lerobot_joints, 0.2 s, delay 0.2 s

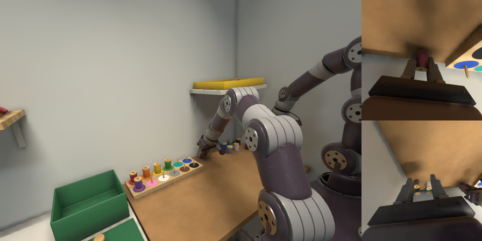R joints 17 -10 6 131 10 34 -26, 361 -260 934, 35 0 -94, -1 100 -1, 44. L joints -27 30 26 73 -34 23 51, 596 -27 828, 55 -4 -83, 8 100 1, 29. Torso joints 539. Base. Camera -58 519 1246, 81 -52 -25, -55 -83 -7
{"right_j1.pos": 17.4, "right_j2.pos": -10.4, "right_j3.pos": 6.5, "right_j4.pos": 130.7, "right_j5.pos": 10.3, "right_j6.pos": 33.9, "right_j7.pos": -25.7, "right_grip.pos": 47, "left_j1.pos": -26.7, "left_j2.pos": 29.8, "left_j3.pos": 26.2, "left_j4.pos": 73.4, "left_j5.pos": -34.4, "left_j6.pos": 22.5, "left_j7.pos": 50.9, "left_grip.pos": 31, "t1.pos": 538.7, "forward.pos": 0.0, "left.pos": 0.0, "turn_left.pos": 0.0}

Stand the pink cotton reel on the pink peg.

{"right_j1.pos": 17.4, "right_j2.pos": -10.5, "right_j3.pos": 6.5, "right_j4.pos": 130.8, "right_j5.pos": 10.3, "right_j6.pos": 33.9, "right_j7.pos": -25.8, "right_grip.pos": 47, "left_j1.pos": -27.1, "left_j2.pos": 27.3, "left_j3.pos": 26.2, "left_j4.pos": 75.3, "left_j5.pos": -33.9, "left_j6.pos": 23.2, "left_j7.pos": 50.6, "left_grip.pos": 28, "t1.pos": 538.7, "forward.pos": 0.0, "left.pos": 0.0, "turn_left.pos": 0.0}
